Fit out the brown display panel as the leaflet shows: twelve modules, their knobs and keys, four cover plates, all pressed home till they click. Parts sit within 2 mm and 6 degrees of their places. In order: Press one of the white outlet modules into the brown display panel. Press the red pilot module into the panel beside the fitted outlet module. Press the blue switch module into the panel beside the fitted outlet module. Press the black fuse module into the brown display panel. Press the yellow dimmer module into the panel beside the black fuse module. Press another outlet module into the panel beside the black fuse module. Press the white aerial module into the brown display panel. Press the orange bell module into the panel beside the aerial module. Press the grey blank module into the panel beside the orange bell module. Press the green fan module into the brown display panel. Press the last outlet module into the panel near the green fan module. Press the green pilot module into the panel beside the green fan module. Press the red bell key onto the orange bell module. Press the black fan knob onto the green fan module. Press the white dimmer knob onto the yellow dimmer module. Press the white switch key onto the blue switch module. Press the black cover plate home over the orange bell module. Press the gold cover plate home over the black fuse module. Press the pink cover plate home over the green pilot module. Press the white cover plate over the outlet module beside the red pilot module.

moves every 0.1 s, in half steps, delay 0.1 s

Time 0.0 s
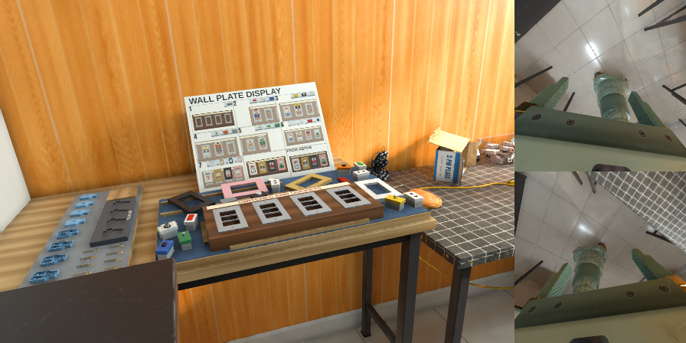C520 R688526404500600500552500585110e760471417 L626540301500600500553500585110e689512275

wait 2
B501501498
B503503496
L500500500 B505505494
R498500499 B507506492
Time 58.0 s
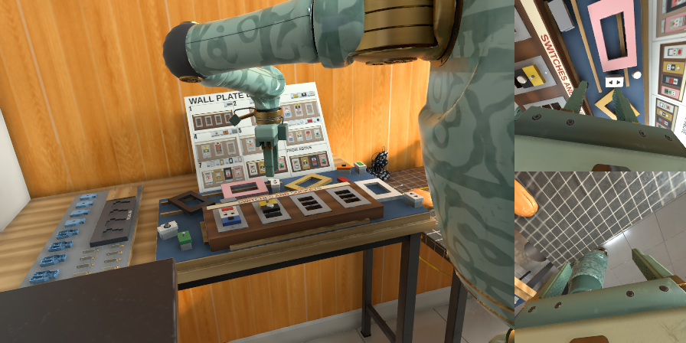C520 R670576457500600500599500488110e717515402 L501580471500600500519500598048e471502409

L503528525502474501500
L503524511
L501514503
L498508499
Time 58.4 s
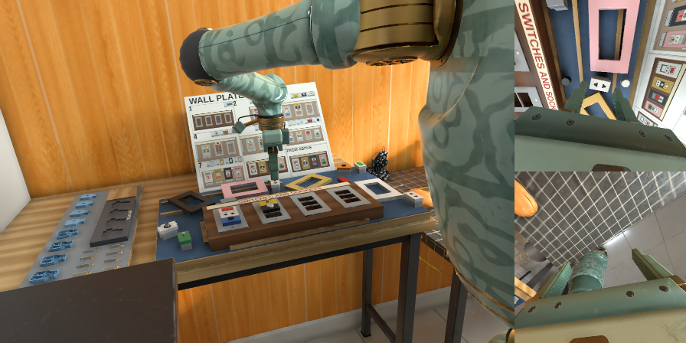C520 R670576457500600500599500488110e717515402 L502585478500600500498500600048e475505415

L499504497500500500500
hold
hold
L500500500
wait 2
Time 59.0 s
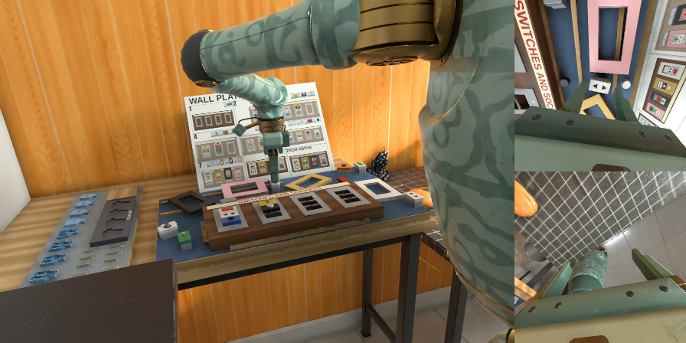C520 R670576457500600500599500488110e717515402 L502587478500600500498500600048e475506416

hold
L501508498501500498500
L502518497
L501520498
L500514500
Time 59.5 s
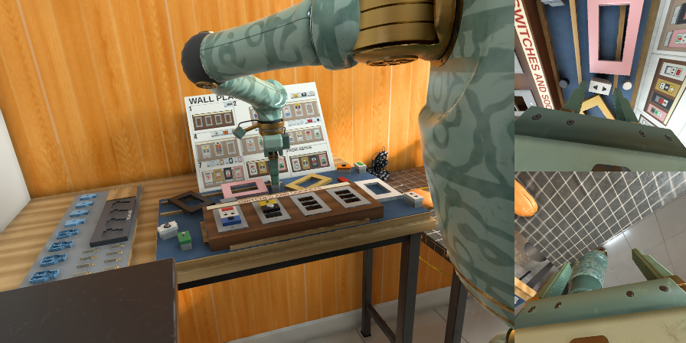C520 R670576457500600500599500488110e717515402 L502589477500600501498499600048e475506416

L500506500
hold
L501500498
hold
hold
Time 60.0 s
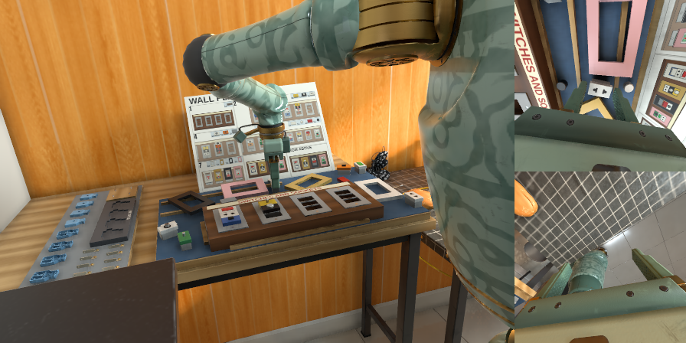C520 R670576457500600500599500488110e717515402 L502591477500600501498499600048e476507416

hold
L498498499500500500479
hold
L500498500
hold
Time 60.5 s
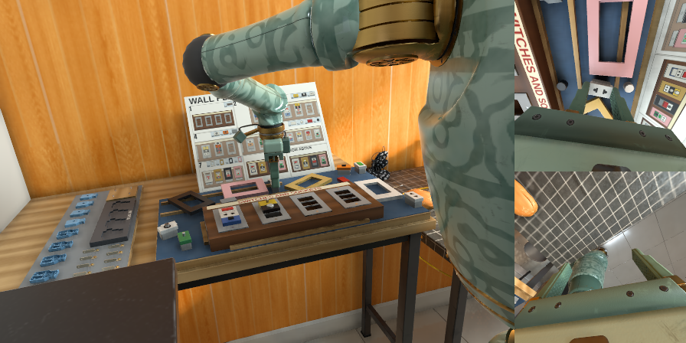C520 R670576457500600500599500488110e717515402 L502591477500600501498499600038e476507416

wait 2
L500486496500502500500
L500464493500506500500
L497448475500518500500
L494444448500538500500
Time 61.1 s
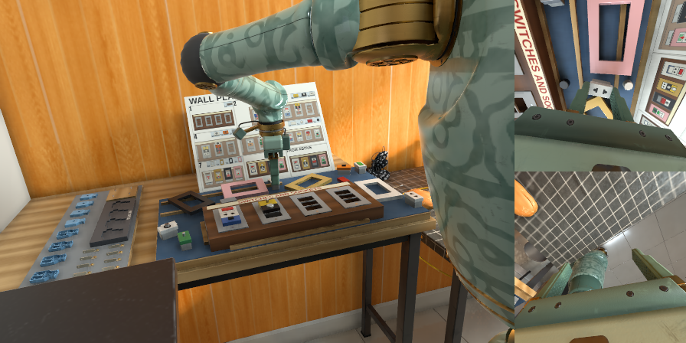C520 R670576457500600500599500488110e717515402 L502587477500600501500499600038e475506415

L495448430500552500500
L496460421499558502500
L494470420497558501500
L495476422498558499500
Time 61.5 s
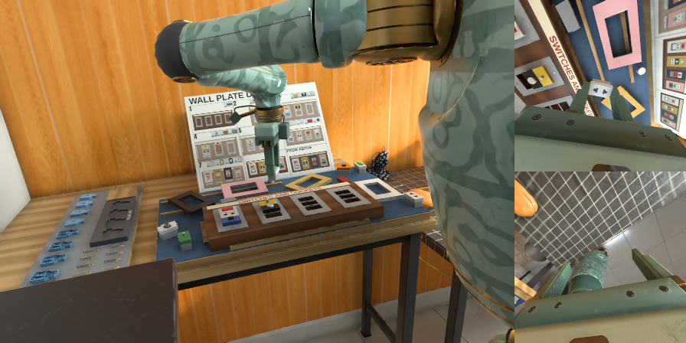C520 R670576457500600500599500488110e717515402 L501577463500600502534498594038e467501402

L495482422498558499500
L494486420497558501500
L494490420497558501500
L494492420500558500500
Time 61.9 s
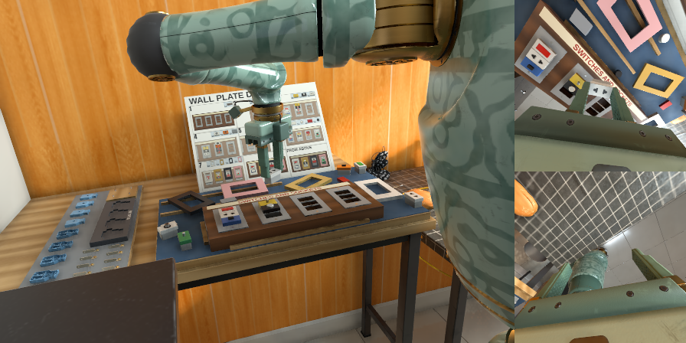C520 R670576457500600500599500488110e717515402 L500573447500600501571499571038e462499387

L495498422500558500500
L495506422497556501500
L496518440497544501500e497498454
L498534464498526499500
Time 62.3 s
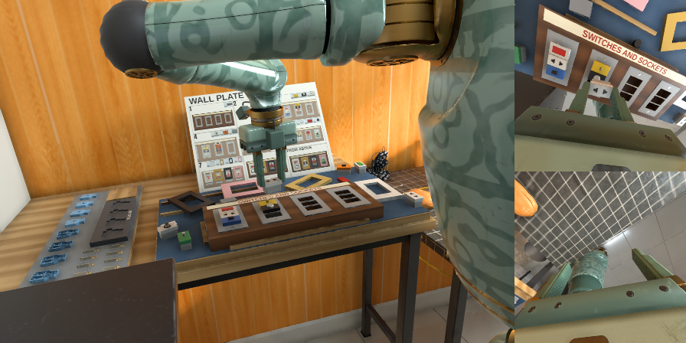C520 R670576457500600500599500488110e717515402 L498572430500600501594500535038e460496373

L501536487
L500528496500502500500
L500518500
L500512500
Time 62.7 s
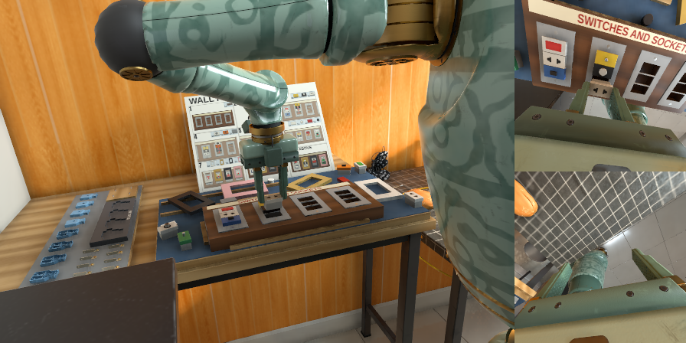C520 R670576457500600500599500488110e717515402 L498579425500600500597500523038e460496371

L500508500
L500504500
L500502500
hold
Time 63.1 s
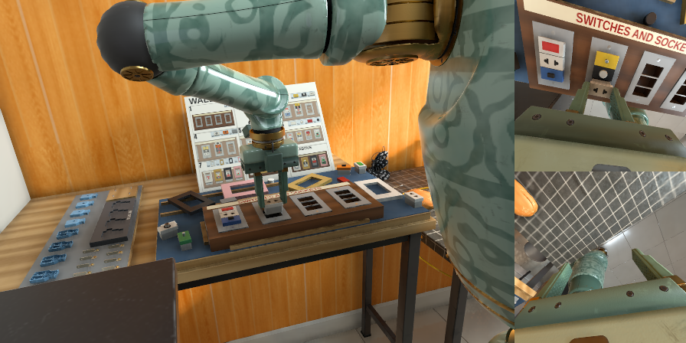C520 R670576457500600500599500488110e717515402 L498581425500600501597500523038e460497372

hold
hold
L501502498
L499506497
L499510497
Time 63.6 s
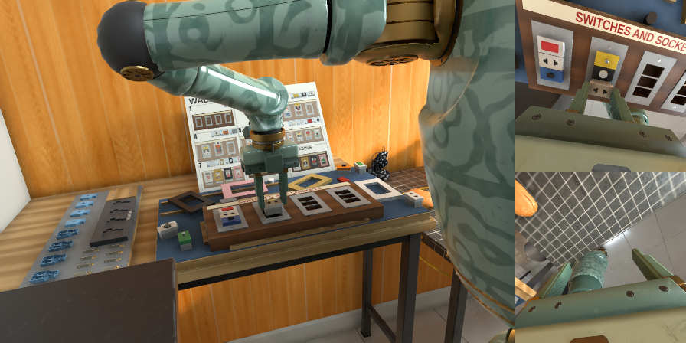C520 R670576457500600500599500488110e717515402 L498582425500600501597500524038e460497372

L500512500
L500512500
L500512500
hold
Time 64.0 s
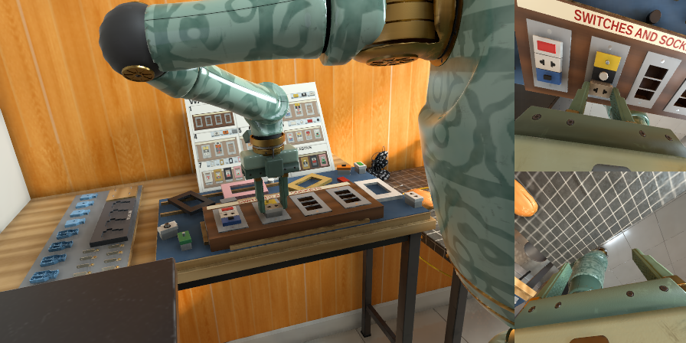C520 R670576457500600500599500488110e717515402 L498584425500600501597500524038e460497373

hold
hold
L499514497
L499522497
L501526498
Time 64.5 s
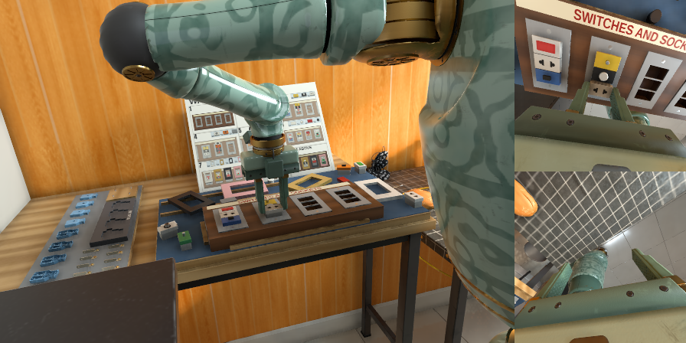C520 R670576457500600500599500488110e717515402 L498585425500600501597500524038e460497374

L501528498
L499528497
hold
L499512497
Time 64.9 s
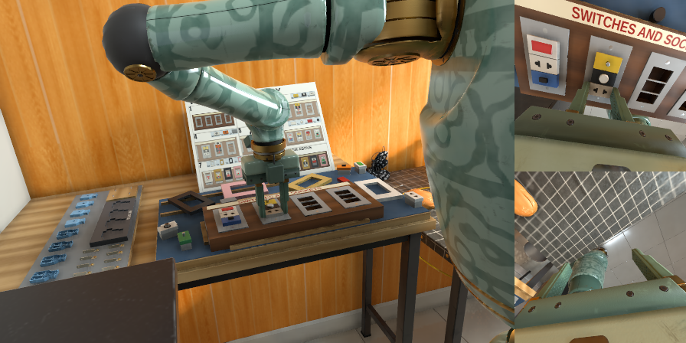C520 R671576457500600500599500488110e717515402 L498587425499600501597500524038e460497375

L499504497
L499502497
hold
hold
L501500498499500497510
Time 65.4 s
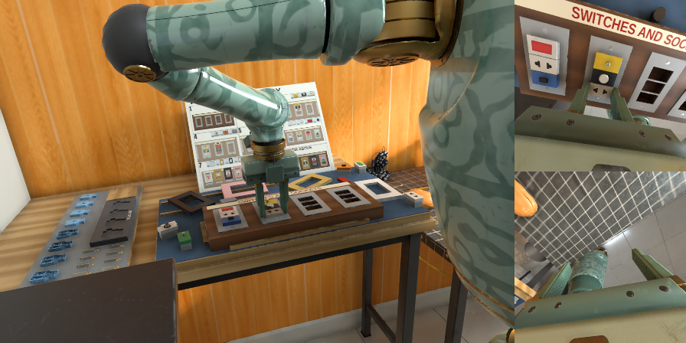C520 R670576457500600500599500488110e717515402 L498587425499600501597500524038e460497375

hold
L500500500500500500500
hold
hold
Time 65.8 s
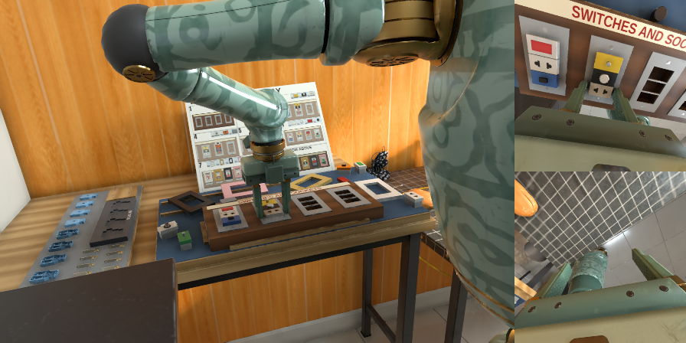C520 R670576457500600500599500488110e717515402 L498587425500600501597500524048e460497375

L501498498
L498484499
L496462500
L469456500500496500500
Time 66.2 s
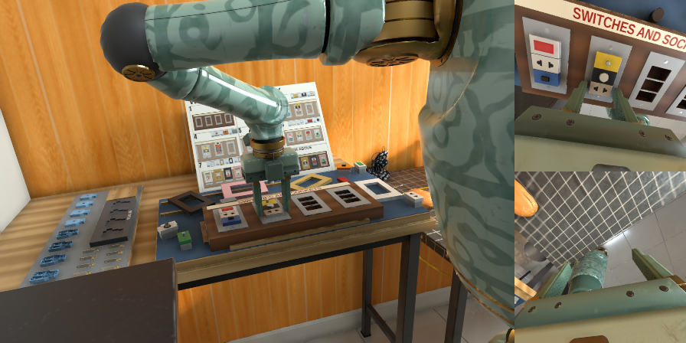C520 R670576457500600500599500488110e717515402 L498585425500600501597500524048e460497374

L426468500500488500500e501490444
L391484500500482500500e503494441
L376498501500480500500e503496455
L376504501499480502500e503500472
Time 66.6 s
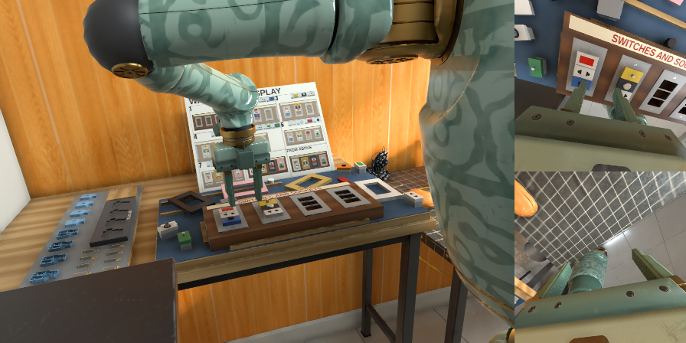C520 R670576457500600500599500488110e717515402 L481579425501600501594499533048e460495363

L376506501499480502500e502506485
L379510500499480502500
L379514500499480502500
L396518499501484503500
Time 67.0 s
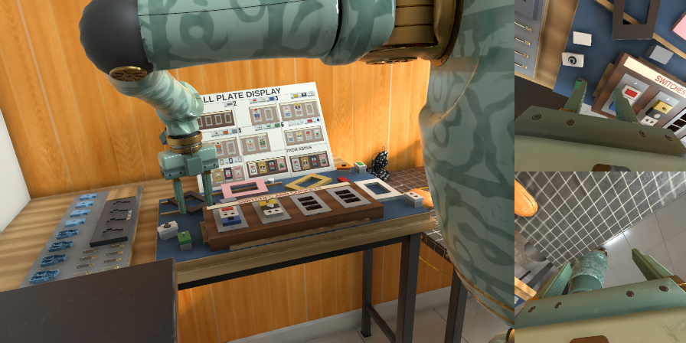C520 R670576457500600500599500488110e717515402 L454581425501600500588499547048e460496359

L425522502501488503500
L458522500
L484518500499496502500
L496512500500498500500
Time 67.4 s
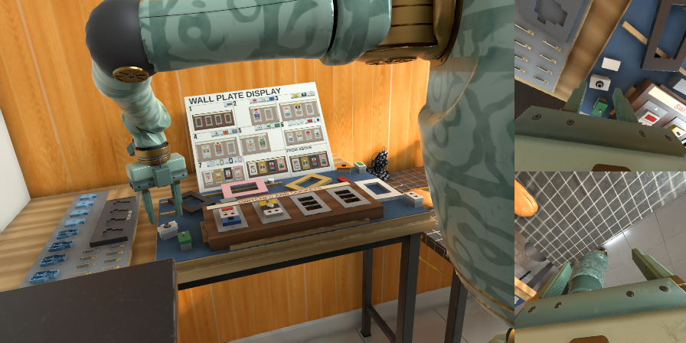C520 R670576457500600500599500488110e717515402 L440585425500600501585499553048e460496364

L500506500
hold
hold
hold
hold
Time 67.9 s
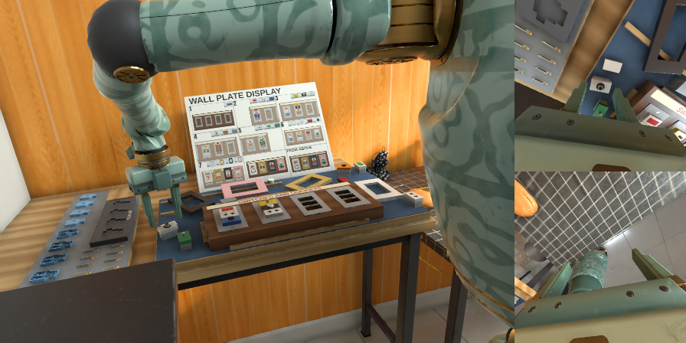C520 R670576457500600500599500488110e717515402 L440587425500600501584499554048e460497365

L503512499
L503522499
L501520498
L500514500e499506502
